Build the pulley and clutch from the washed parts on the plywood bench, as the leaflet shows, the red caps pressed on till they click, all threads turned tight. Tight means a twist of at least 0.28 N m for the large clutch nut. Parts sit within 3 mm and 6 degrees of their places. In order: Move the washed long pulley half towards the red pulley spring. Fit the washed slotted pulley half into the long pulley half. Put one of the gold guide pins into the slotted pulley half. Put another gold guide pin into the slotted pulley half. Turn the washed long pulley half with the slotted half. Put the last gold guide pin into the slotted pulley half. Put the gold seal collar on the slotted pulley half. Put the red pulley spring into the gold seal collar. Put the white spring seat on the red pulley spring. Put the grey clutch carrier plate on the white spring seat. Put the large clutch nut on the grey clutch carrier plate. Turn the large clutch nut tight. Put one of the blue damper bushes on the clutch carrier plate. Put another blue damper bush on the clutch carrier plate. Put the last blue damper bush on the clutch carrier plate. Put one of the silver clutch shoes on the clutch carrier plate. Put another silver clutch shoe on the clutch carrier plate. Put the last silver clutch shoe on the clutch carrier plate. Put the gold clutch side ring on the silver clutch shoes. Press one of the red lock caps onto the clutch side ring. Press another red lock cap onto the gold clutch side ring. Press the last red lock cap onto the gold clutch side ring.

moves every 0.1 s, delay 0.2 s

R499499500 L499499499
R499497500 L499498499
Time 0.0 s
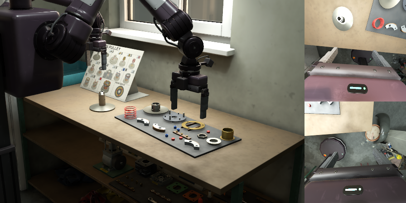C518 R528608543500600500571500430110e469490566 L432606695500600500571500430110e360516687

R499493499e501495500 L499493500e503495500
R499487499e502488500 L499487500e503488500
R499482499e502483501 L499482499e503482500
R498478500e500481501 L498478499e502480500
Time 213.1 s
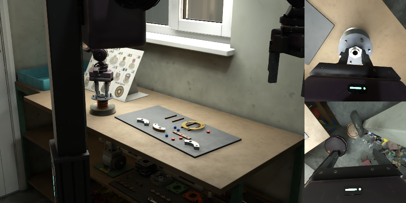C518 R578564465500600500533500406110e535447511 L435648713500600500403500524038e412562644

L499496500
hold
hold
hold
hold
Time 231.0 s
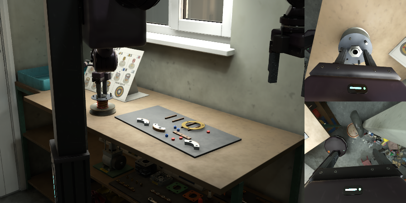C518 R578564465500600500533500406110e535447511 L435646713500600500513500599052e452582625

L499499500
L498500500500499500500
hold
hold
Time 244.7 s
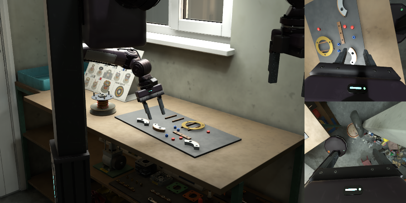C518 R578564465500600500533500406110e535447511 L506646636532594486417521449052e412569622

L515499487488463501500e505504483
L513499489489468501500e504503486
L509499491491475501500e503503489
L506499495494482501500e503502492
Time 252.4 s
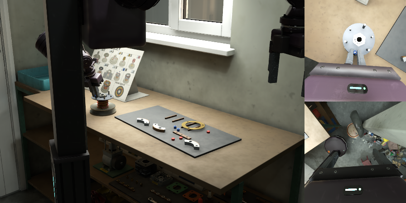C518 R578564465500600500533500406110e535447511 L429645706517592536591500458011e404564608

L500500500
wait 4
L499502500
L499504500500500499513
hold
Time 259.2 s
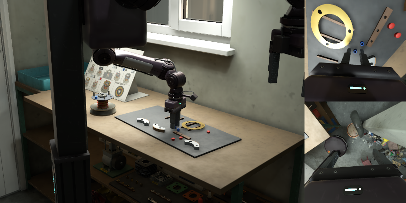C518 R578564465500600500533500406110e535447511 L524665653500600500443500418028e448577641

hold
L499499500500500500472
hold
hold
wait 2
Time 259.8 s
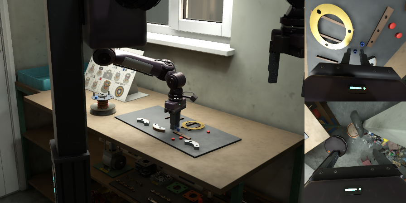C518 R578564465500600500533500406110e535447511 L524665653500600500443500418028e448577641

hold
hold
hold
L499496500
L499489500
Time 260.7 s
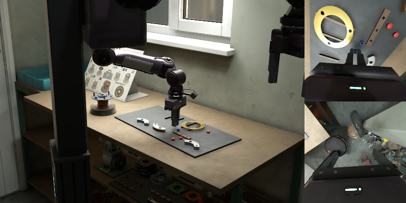C518 R578564465500600500533500406110e535447511 L524661653500600500443500418010e447577640

hold
hold
hold
L499483504501497499500e501503492
L499468510502492498500
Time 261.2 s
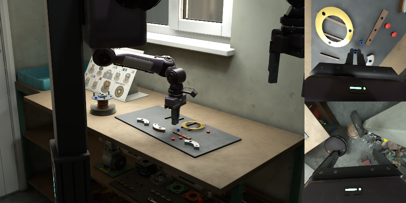C518 R578564465500600500533500406110e535447511 L524660653500600500443500418010e447577640

L499467521503484497500
L498471532504475495500
L496473540505469494500
L493473544506466494500
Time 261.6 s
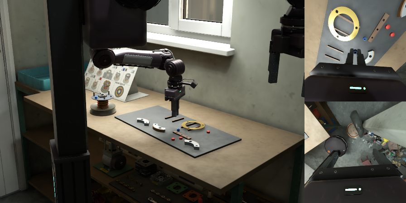C518 R578564464500600500533500406110e535447511 L525648660504600504459505409010e447579635

L488473545505464494500
L483474544505464495500
L478476542504464495500
L473478541503463495500
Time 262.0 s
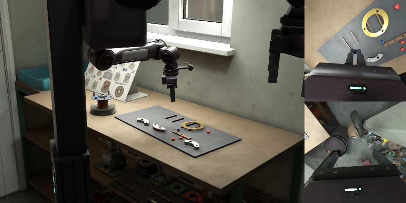C518 R578564465500600500533500406110e535447511 L521637679508599514512513402010e447580630

L468481539502462496500
L464484536501462496500
L460487533500461496500
L456491530499461496500
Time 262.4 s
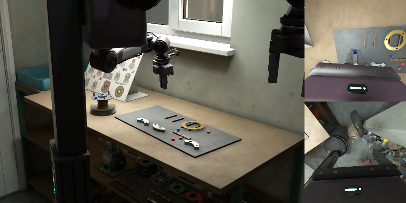C518 R578564465500600500533500406110e535447511 L509628697504598521564514424010e452582625

L454495525499461496500
L452498521498460496500
L450502516497460496500
L449506511496460496500
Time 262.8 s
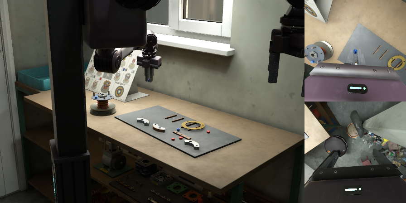C518 R578564465500600500533500406110e535447511 L489625709498598520596507474010e454582624

L449509507496460496500
L450511504495460495500
L450514499495460495500
L453516496495461495500
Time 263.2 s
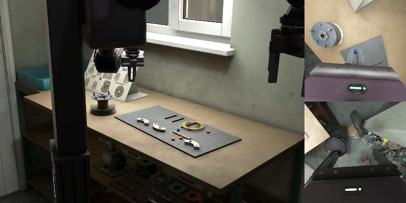C518 R578564465500600500533500406110e535447511 L467628714495599511594501535010e454582623

L462520495496469496500
L474522496497478497500
L485519498498487499500
L493514499499495500500
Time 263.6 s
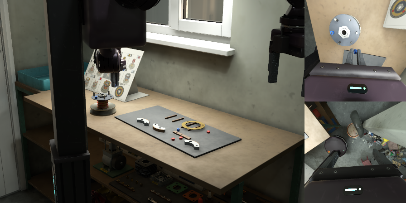C518 R578564465500600500533500406110e535447511 L449637713500600501564499577010e454582624

L498509499
L500505499
hold
hold
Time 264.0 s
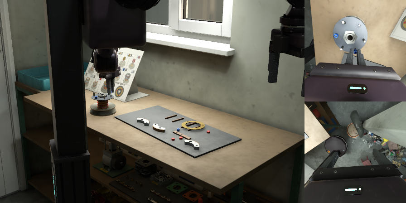C518 R578564465500600500533500406110e535447511 L446643712500600500557500582010e452582624

hold
hold
hold
L500500499
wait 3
L499504499
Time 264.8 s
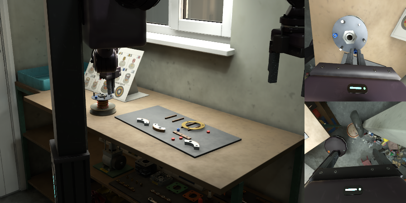C518 R578564465500600500533500406110e535447511 L447643712500600500557500582010e452582624

L499508499
L499507500
L499504499
L499502499
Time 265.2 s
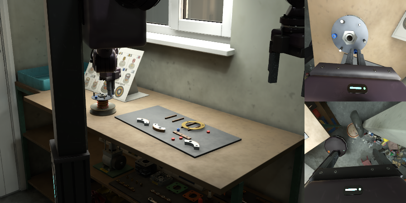C518 R578564465500600500533500406110e535447511 L447646712500600500557500582010e451582624

hold
hold
hold
L500501499
L500503499500499500514
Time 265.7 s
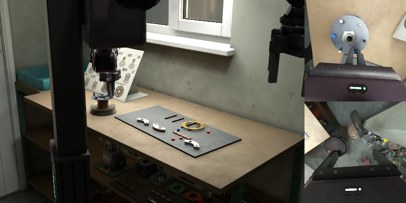C518 R578564465500600500533500406110e535447511 L447646712500600500557500582010e451582624

hold
hold
hold
hold
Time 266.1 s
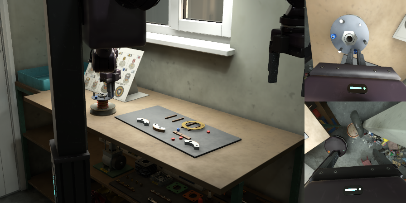C518 R578564465500600500533500406110e535447511 L447647712500600500557500582023e450582624

hold
hold
L499499500
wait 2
L500479499500501500500
L502461499501502500500
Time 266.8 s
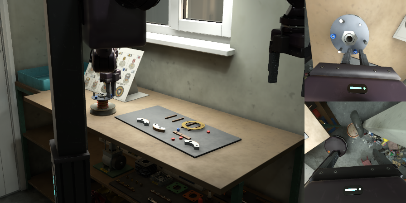C518 R578564465500600500533500406110e535447511 L447647712500600500557500582024e450582624

L507464498501503500500
L513476496500506501503
L524483494501510502500e508500497
L534487492502515502500
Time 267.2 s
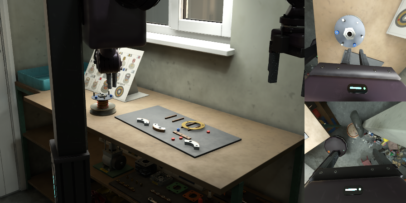C518 R578564465500600500533500406110e535447511 L450633712499600501561500579024e455582623

L542489488501519502500
L546490484501520502500
L548492480501520502500
L547496477501520502500
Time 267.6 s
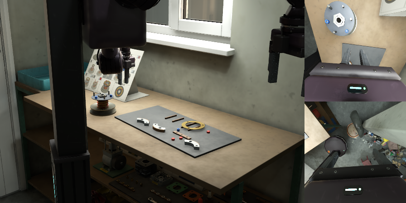C518 R578564465500600500533500406110e535447511 L468628707496600504580500560027e458583618

L546500475501520501500
L544503472500520500500
L542506470500520500500
L540510468499519500500
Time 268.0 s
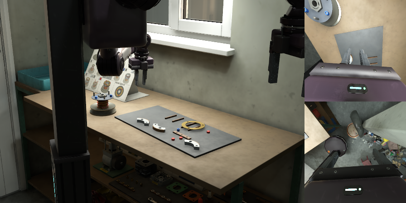C518 R578564465500600500533500406110e535447511 L489628696496600507594502533027e457583612

L537514466499518500500
L535516464499518500500
L532517462498518499500
L531519461497517499500
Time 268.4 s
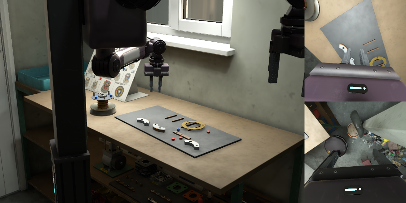C518 R578564464500600500533500406110e535447511 L506634680496600507600503505027e453583610

L528521460497516499500
L526521460498516499500
L524522459497516499500e496500513
L521523459497516499500
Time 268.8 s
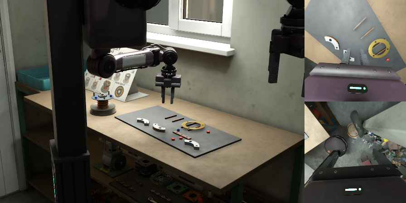C518 R578564464500600500533500406110e535447511 L519643663499600504598502480027e448583612

L518525465497513499500
L513528473498510499500
L507523485499506499500
L501516494
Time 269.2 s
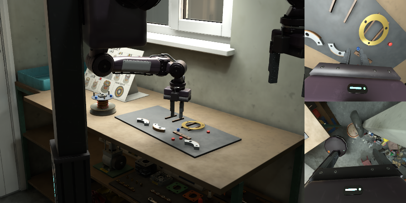C518 R578564464500600500533500406110e535447511 L527654647500600501592501460027e447582619

L500509499
L500505500
L499502500499500500500
hold
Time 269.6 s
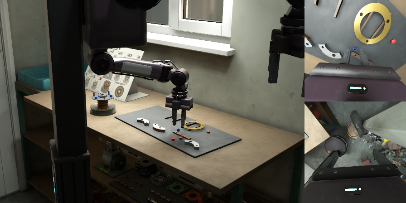C518 R578564464500600500533500406110e535447511 L528659645500600501591500458027e447582622

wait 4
L499500501
hold
L499499501
hold
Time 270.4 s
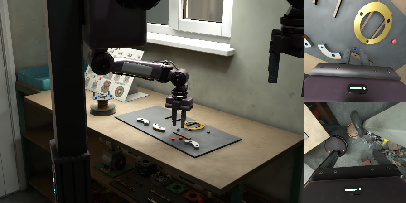C518 R578564464500600500533500406110e535447511 L528660645500600500591500458027e447582622

hold
L499509500
L499517500
L498513501
L498506501
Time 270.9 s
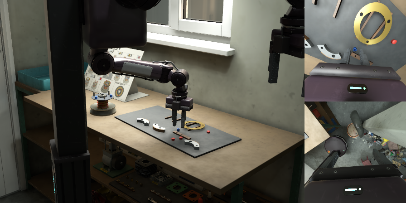C518 R578564464500600500533500406110e535447511 L528662645500600500591500458027e448582624

hold
hold
hold
L499500500500500500473
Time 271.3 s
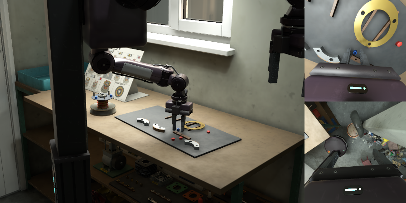C518 R578564464500600500533500406110e535447511 L528665645500600500591500458027e447582625

hold
hold
hold
L499499500
hold
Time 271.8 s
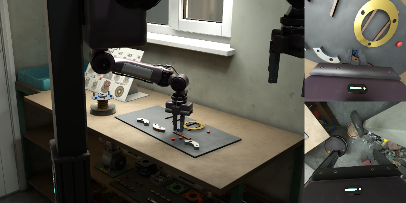C518 R578564464500600500533500406110e535447511 L528665645500600500591500458011e448582625

L499495500
L499489500
L499487500
L499490500
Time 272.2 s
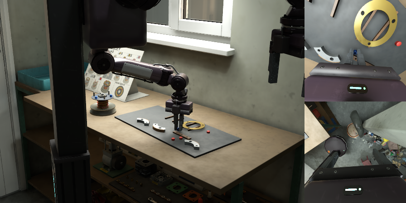C518 R578564464500600500533500406110e535447511 L528663645500600500591500458010e447582624

L499494500
hold
hold
hold
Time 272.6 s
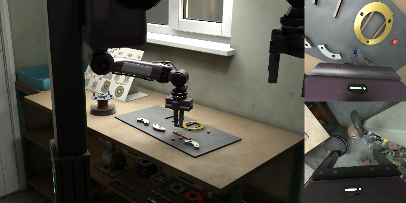C518 R578564464500600500533500406110e535447511 L528660645500600500591500458010e447582622

L498485503
L495473508501499500500
L488475515501496501500
L482481523501494502500
L477483532502493503500
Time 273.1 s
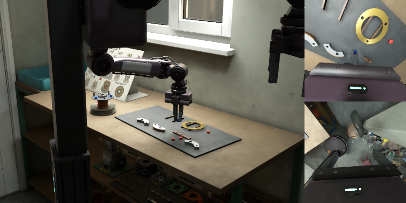C518 R578564464500600500533500406110e535447511 L525652649499600501592501461010e447582617

L473482540503491503500
L469482542503490503500
L468483541502489503500
L467483540502489503500e512501502
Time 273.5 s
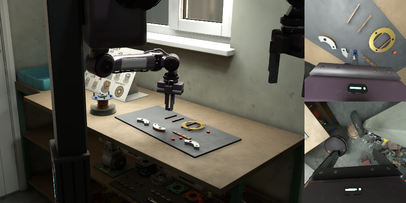C518 R578564464500600500533500406110e535447511 L514644665495600504596506473010e448583612

L465484539502489503500
L464485539502489503500
L462486537502489503500
L461486536502489502500
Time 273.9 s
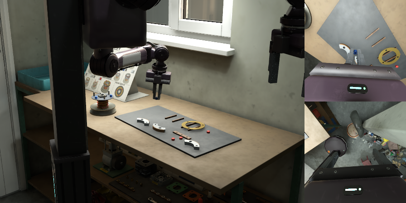C518 R578564464500600500533500406110e535447511 L500637682491599505599510490010e453583613

L460488535501488501500
L458490533501488501500
L457492532501488500500
L456494530501487499500
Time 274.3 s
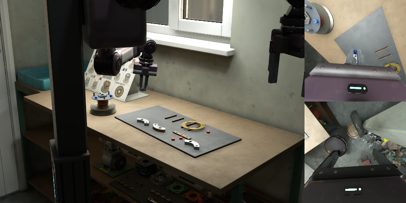C518 R578564465500600500533500406110e535447511 L482632698488599504599512508010e455583617

L455495529501487499500
L454498527500487499500
L453500524500486498500
L452503522500486497500
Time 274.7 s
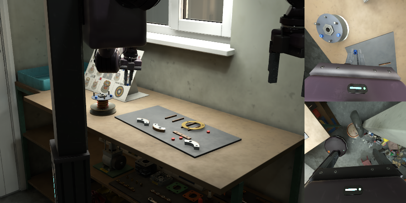C518 R578564465500600500533500406110e535447511 L463631711489599502596510527010e454582625

L452505521500486496500
L453508519500486495500
L456510516501486495500e484492521
L466514511501490496500
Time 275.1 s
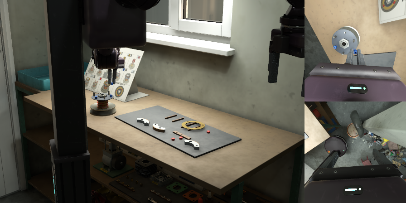C518 R578564465500600500533500406110e535447511 L442633721495600499588504548010e450579635

L478516506500494498500
L489515502500496499500
L495512500
L499507499
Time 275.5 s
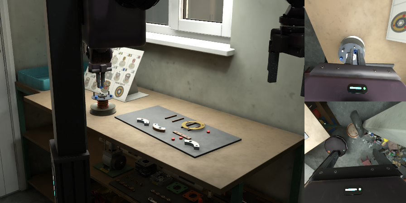C518 R578564465500600500533500406110e535447511 L432640725500600499582501557010e443577640

L500504499
L500502499
hold
hold
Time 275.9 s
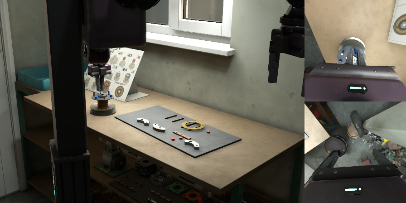C518 R578564465500600500533500406110e535447511 L432643725500600500582501558010e442577640

hold
hold
L500499498
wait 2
L499499498
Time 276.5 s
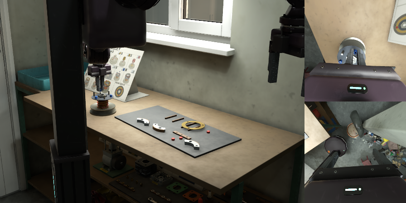C518 R578564465500600500533500406110e535447511 L432643724500600500582501558010e442577639

hold
L499500499
L499502500
L498505500
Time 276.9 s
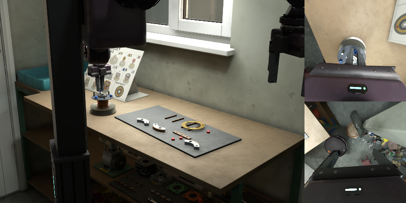C518 R578564465500600500533500406110e535447511 L432643724500600499582501558010e442577639

L499506500
L499505499
L499506499
hold
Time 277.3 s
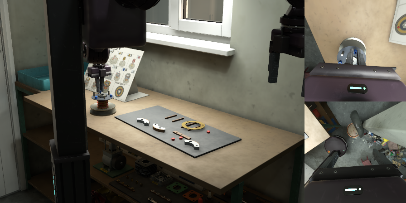C518 R578564464500600500533500406110e535447511 L431645724500600500582500558010e441576640

hold
hold
hold
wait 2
L499499500
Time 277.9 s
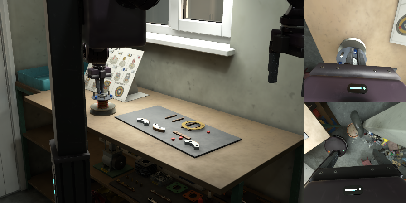C518 R578564465500600500533500406110e535447511 L431646724500600499582501558010e441576640

hold
hold
L499501500
L499503499500500500513
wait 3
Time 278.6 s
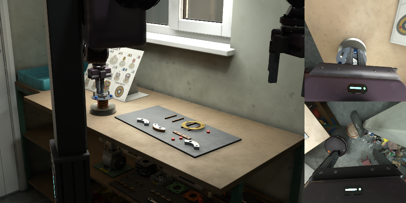C518 R578564465500600500533500406110e535447511 L431646724500600499582501558010e441576640

hold
L499500499
hold
L499499499
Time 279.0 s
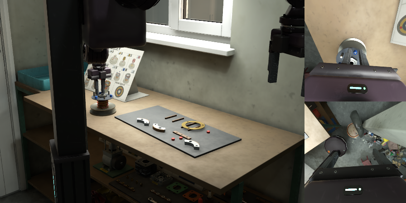C518 R578564465500600500533500406110e535447511 L431647724500600499582501558023e441576640

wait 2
L501477500501500500500
L503456500501500501516
L510453499503498506500
L520459498506497511521
